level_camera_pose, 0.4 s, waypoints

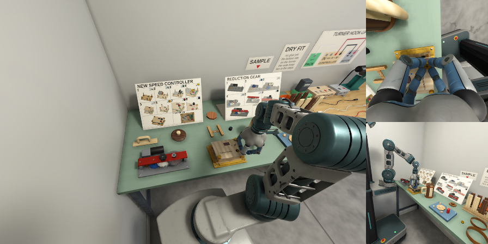R 323 604 389, 0 100 0, -67 0 -75, 14, tips 0 -16 158, 16 0 157, 0 17 158, -17 0 158. Base. Camera 698, 0 71 70, 100 0 0
R581651347500600500433500425014t500500500i500500500m500500500r500500500 B500500500

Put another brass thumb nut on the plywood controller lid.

R581653347500600500433500425000t500510495i489500494m498486493r514500493
